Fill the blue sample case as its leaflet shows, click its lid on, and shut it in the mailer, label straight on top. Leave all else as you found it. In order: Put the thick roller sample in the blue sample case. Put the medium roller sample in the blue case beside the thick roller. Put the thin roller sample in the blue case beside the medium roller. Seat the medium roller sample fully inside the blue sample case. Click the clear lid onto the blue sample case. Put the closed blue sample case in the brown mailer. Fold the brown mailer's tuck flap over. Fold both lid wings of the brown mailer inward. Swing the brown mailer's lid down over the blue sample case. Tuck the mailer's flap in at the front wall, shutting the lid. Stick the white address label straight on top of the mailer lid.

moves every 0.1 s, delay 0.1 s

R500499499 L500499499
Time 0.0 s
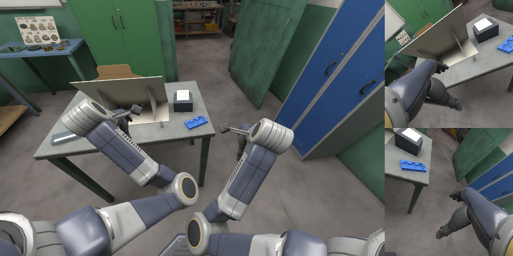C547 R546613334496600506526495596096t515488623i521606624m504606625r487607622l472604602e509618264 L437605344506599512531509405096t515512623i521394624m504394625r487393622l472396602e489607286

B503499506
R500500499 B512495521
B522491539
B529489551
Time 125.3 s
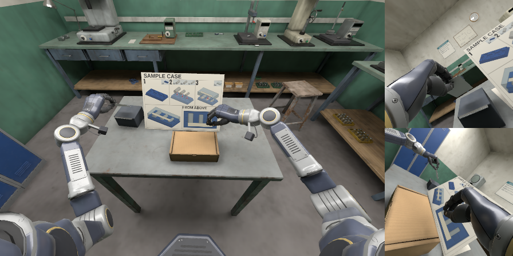C547 R520614364449582527427442537000t516544624i523553625m506550625r490541561l478541555e598608277 L406602385512559580491581442000t515458624i523447625m506448625r490458556l478459551e426629269

Rt500503499 L512497495500498500500
L525496490499496499500
L539495484499495499500
L548494480499495499500
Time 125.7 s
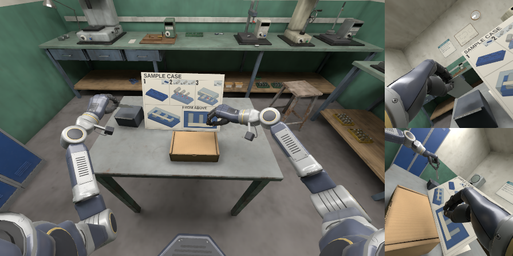C547 R520614364449582527427442537000t516544624i523553625m506550625r490541561l478541555e598608277 L413601382510560580494580441000t515458624i523447625m506448625r490458556l478459551e429630266

L554494479499495499500
L557496479499496500500
L557498479499497500500
L556499479498498500500t500490496i500505498r500499499l500499500
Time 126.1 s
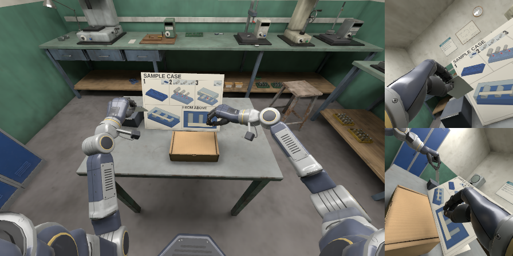C547 R519614364449582527427442537000t516544624i523553625m506550625r490541561l478541555e598608277 L436599373505561579498579439000t515458624i523447625m506448625r490458556l478459551e440635257

L556501479
L556503479
L556505479500500501500
L556506478
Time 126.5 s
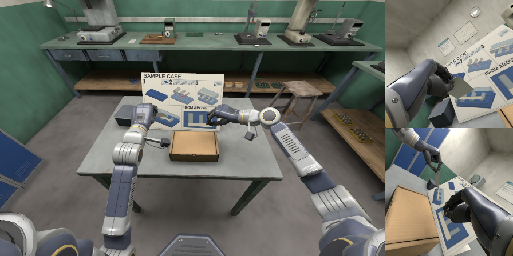C547 R519614364449582527427442537000t516544624i523553625m506550625r490541561l478541555e598608277 L461600364504562578499578438000t515459623i524447625m506448625r490457556l478458551e445636248

Rm500499499 L556507478501500501500
L554509478
L552510478502499500500
L548509479
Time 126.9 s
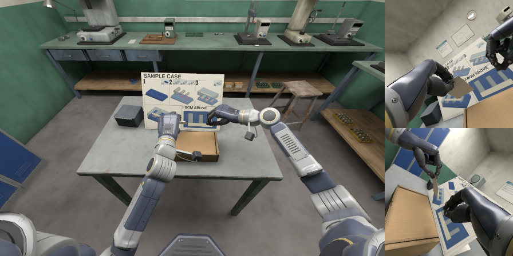C547 R519614364449582527427442537000t516544624i523553625m506551625r490541561l478541555e598608277 L486604355503561579498579439000t515459623i524447625m506448625r490457556l478458551e445636244

L539507483502499500500
L527504488
L514502493501500500500
hold
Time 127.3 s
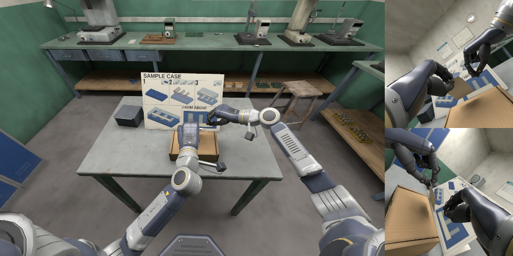C547 R519614364449582527427442537000t516544624i523553625m506551625r490541561l478541555e598608277 L501607349502559581499581441000t515459623i524447625m506448625r490457556l478458551e446636248

hold
hold
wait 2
L498500500
hold
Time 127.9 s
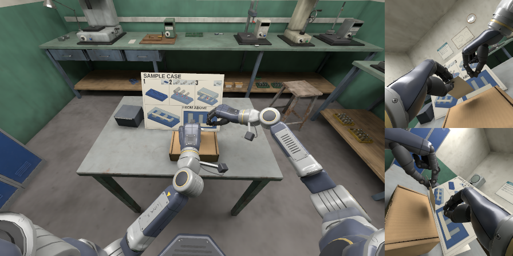C547 R519614364449582527427442537000t516544624i523553625m506551625r490541561l478541555e598608277 L502607349502559581499581441000t515459623i524447625m506448625r490457556l478458551e446636248

hold
hold
R496501499 L499509498
R491503499 L499519497
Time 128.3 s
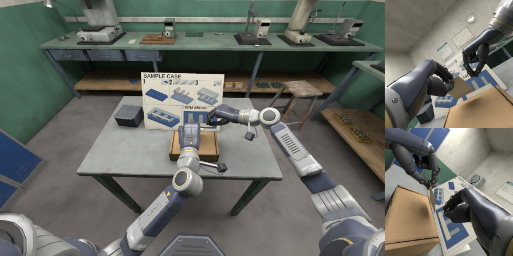C547 R519614364449582527427442537000t516544624i523553625m506551625r490541561l478541555e598608277 L501607349502559581499581441000t515459623i524447625m506448625r490457556l478458551e446636248

R488505500 L499521496
R486506500 L499519495
R484507500e495500506 L499517493
R482508500500499500500e495500506 L499515491
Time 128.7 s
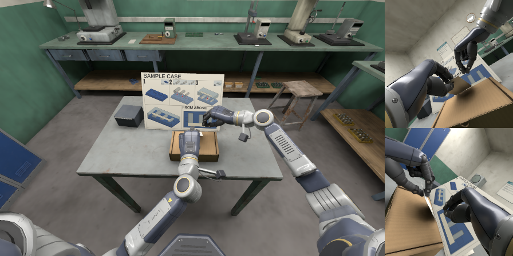C547 R514616365448582526427442537000t516544624i523553625m506551625r490541561l478541555e596609278 L501616347502559581499581441000t515459623i524447625m506448625r490457556l478458551e444636242

R481508500 L500512491
R480508500 L500512491
R482508500 L499512492
R486506500 L499511493
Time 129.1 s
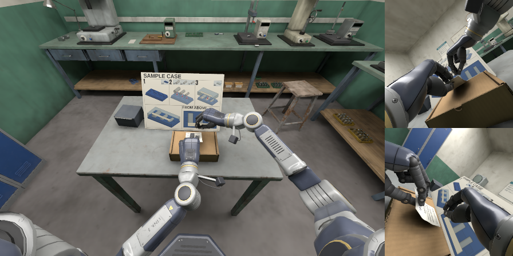C547 R506620365448582526427442536000t516544624i523553625m506551625r490541561l478541555e593609281 L501622344502559581498581441000t515459623i524447625m506448625r490457556l478458551e442636237

R489505499 L499509494t499490497m500507496
R491504499 L500507495
R494502499 L500504497
L500502498
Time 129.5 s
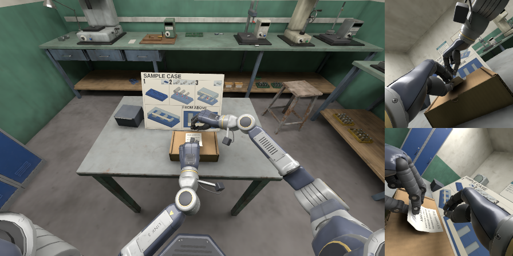C547 R502622365448582526427442536000t516544624i523553625m506551625r490541561l478541555e590610282 L501626342502559581499581441000t515459624i524447625m507448625r490457556l478458551e441636234

hold
hold
hold
hold
hold
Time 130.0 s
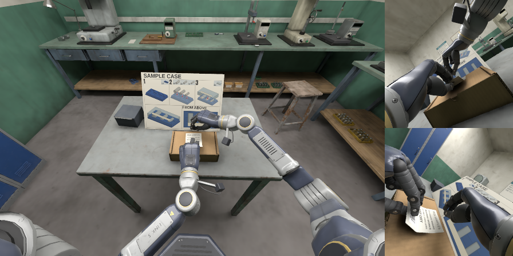C547 R501622365448582526427442536000t516544624i523553625m506551625r490541561l478541555e590611282 L501626341502559581499581441000t515459624i524447625m507448625r490457556l478458551e441635234

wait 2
L499500499500503500500
L499499498500505500500
L499499498500504500500
hold
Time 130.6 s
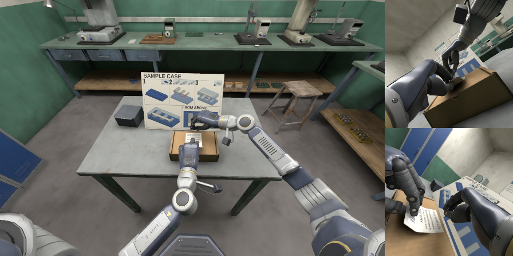C547 R501622365448582526427442536000t516544624i523553625m506551625r490541561l478541555e590611282 L501626341505559580496581441000t515459624i524447625m507448625r490457556l478458551e441635232

hold
L499500499500503500500
L498500499500505500500
L499499499500504500500
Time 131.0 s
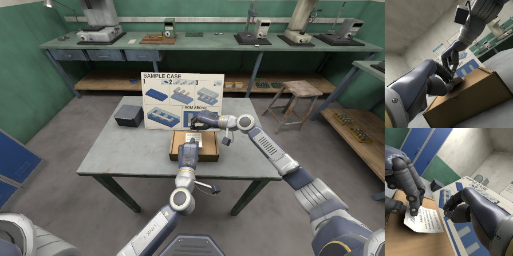C547 R501622365448582526427442536000t516544624i523553625m506551625r490541561l478541555e590611282 L501626341508559580494581441000t515459624i524447625m507448625r490457556l478458551e440635231

hold
hold
Lt500489496
L499500499
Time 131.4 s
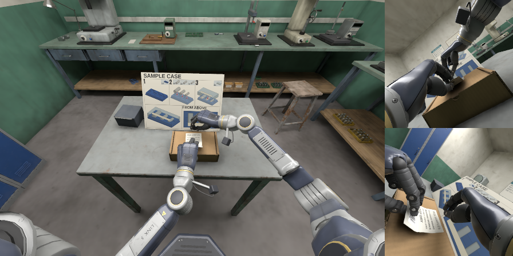C547 R501622365448582526427442536000t516544624i523553625m506551625r490541561l478541555e590611282 L501626341510559580492581441000t515459624i524447625m507449625r490457556l478458551e440635229

L499500499500503500500
L498499499500505500500
L498499499501504500500
hold
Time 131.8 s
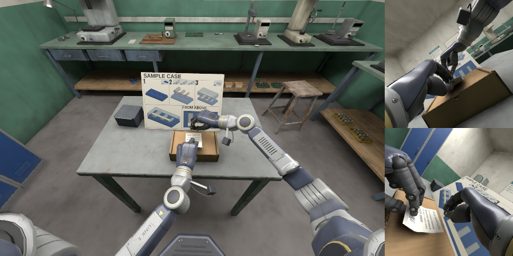C547 R501622365448582526427442536000t516544624i523553625m506551625r490541561l478541555e590611282 L501626341514559579489581442000t515459624i524447625m507449625r490457556l478458551e440634228

hold
hold
hold
hold
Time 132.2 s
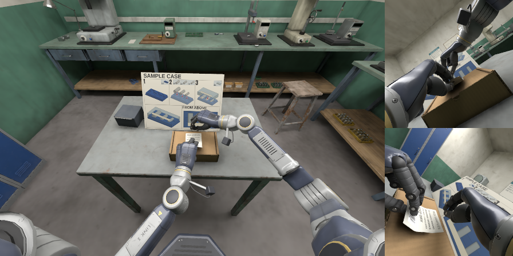C547 R501622365448582526427442536000t516544624i523553625m506551625r490541561l478541555e590611282 L501626341514559580489581442000t515459624i524447625m507449625r490457556l478458551e440634227

L499500499
hold
hold
R499507498
R499514497
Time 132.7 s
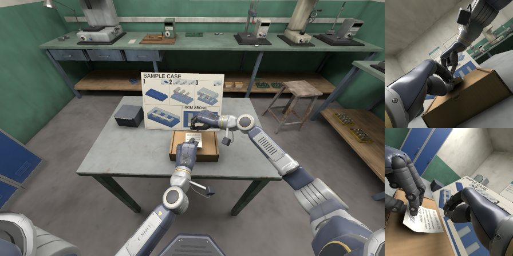C547 R501622366448582526427442536000t516544624i523553625m506551625r490541561l478541555e590611282 L501626341514559580489581442000t515459624i524447625m507449625r490457556l478458551e440634227

R499514497
R500511497e499503497
R500510498
R500509499
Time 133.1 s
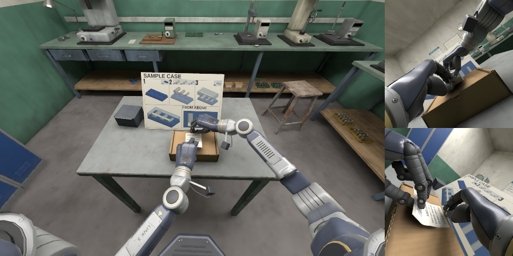C547 R501628365448582526427442536000t516544624i523553625m506551625r490541561l478541555e589613280 L501626341514559580489581442000t515459624i524447625m507449625r490457556l478458551e440634227

R499506499t500509496i499495498m499495498
Rt503524487i497486494m498487492
R498504499t505536476i495478489m498480487r499500498l500500499 Lt501489495m499505497
Rt506536475i495478489m496480487r499500497l500501498
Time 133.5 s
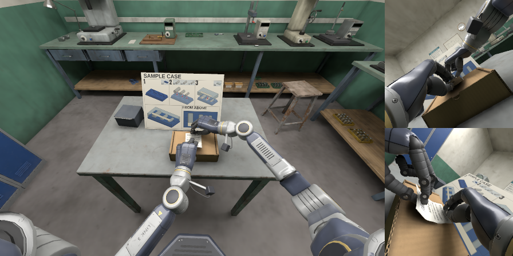C547 R502630365448581526427442536000t516547622i524554625m506551625r490541561l478541555e588614280 L501626342514559580489581442000t515459624i524447625m507449625r490457556l478458551e440634228

Rt504529480i495482491m495483490 Lt500492497i499504499m499504498
Rt503521487i497486494m496487494r500501497l500501498 L500499499t500497500i500501500m500501500
Rt501513492i498491497m497491497l500501498 L500498499t500501500i500499500m500499500
Rt499505496i497496499m496496499r500501497 Lt500502500i500498500m501498500
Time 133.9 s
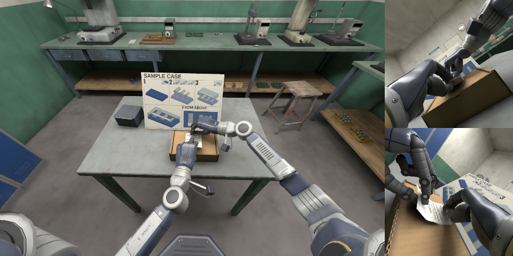C547 R502630365448581526427442536000t518549621i526553625m508549624r490542558l478542553e589614280 L501626342514559580489581442000t515459624i524447625m506448625r490457556l478458551e440634227

R499503499t498497499i499500500m497500501l500501498 L499498500t500503500i500496500m500497500
Rt499493501i500501500m501502501r500501499l500500499 L499498500t500504500i500495500m500496500
Rr500500502l501499501 L500497500t500511500i500492500m500490500r500502504l501502502
Rr500499503l501498503 L500497499t499511500m500491500r500501504l500501503
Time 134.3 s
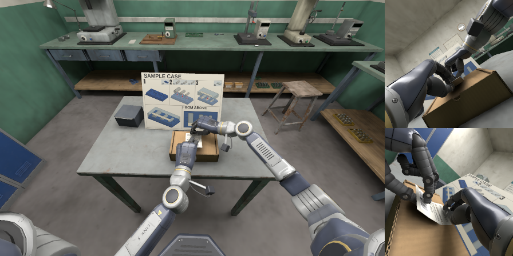C547 R502630365448581526427442536000t516547620i525555626m504548624r490543555l477543550e588614280 L501626342514559580489581442004t515462624i524443625m507445625r490457556l478458551e440634228

Ri500499500r500499504 Lt499510500r500502507l501502505
Rl501499502 Lt500507500i500498500l500501503
Ri499499500m501501501r500500502l501499502 Lt500504500r500500504l501502503
Rt499498501i499499500 Lt500501500r500500502l501501503
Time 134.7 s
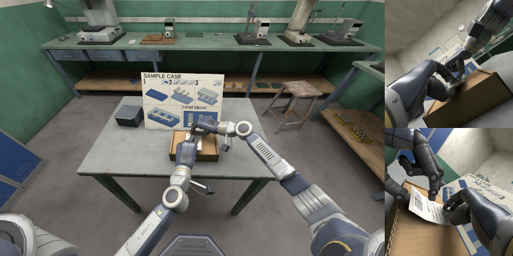C547 R502630365448581526427442536000t516546620i525555626m504549624r490542559l478541553e589614280 L501625342514559580489581442023t515474624i524437625m507436625r490460562l479460556e440634228

Lr500500502
Rm500500501 Lt500498500
Lt500497500r500500501l500500501
Ri500498499 L499499498t501497500r500500501
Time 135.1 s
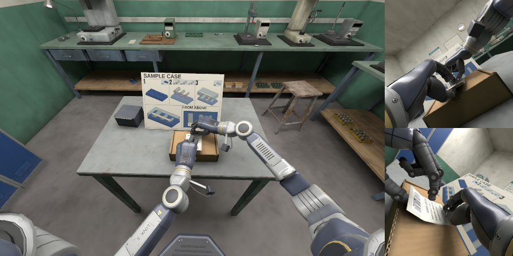C547 R502630365448581527427442536000t516546620i524554626m505549624r490542560l479540555e588614280 L501625342514559580489581442025t515476624i524436625m507436625r490460565l479461558e440634228

L499499491t501497500
L499500482e498495483
Ri499499500 L498501476498500499500t500498500e496493479
L497502477496500499500
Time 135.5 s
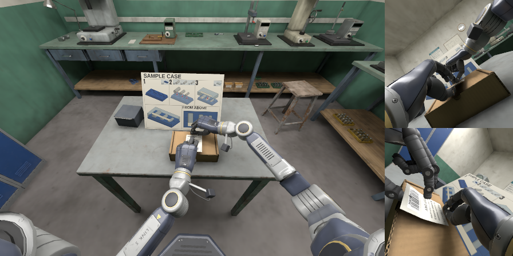C547 R502630365448581526427442536000t516545621i525553625m505548624r490542560l479540555e588614280 L501625338514559580489581442021t515472624i524436625m507436625r490460566l479461559e439633224

L495505482492500498500
Ri499498499 L492507488487500497500
L490507493485500496500
L490508495484500496500
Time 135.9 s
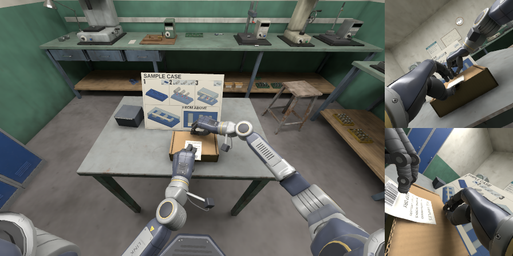C547 R502630365448581527427442536000t516545621i524554626m505548625r490542560l479540555e588614280 L499627330516567572492574433019t516470624i524436625m507436625r490460566l479461559e438631218

Rt499499501 L491508495483500496500
L491508496483500497500
L491508496484501497500
Rt499502500i499497499m500499500r500499501l500500501 L491509496484501496500
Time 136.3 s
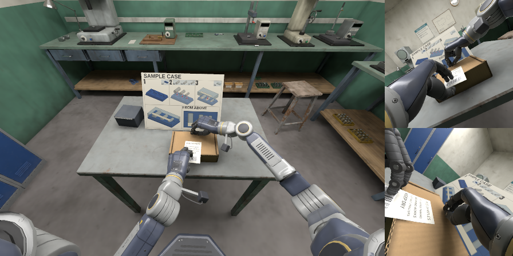C547 R502630365448581527427442536000t516545621i524554625m505548625r490542560l479540555e588614280 L495632327520582554496555417019t515470624i524436625m507436625r490460566l479461559e438632219

Rt499503500m500498500r500499502 L491508498484500496500
Rl500500502 L492507500486500497500
Rm501498499 L495505505491500498500
R499504498r500500501 L498502509495500499500
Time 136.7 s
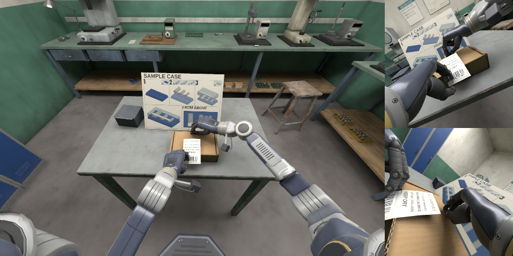C547 R502630365448581527427442536000t516546622i523554626m505548625r490541562l478540556e588614280 L491636326525591534497535407019t515470624i524436625m507436625r490460566l479461559e441633224

R498504492t500503500 L499502507m499498501
R497504484 Lm499494502
R497504480 Lm499492503
R498504479m500495498 Lm500492503
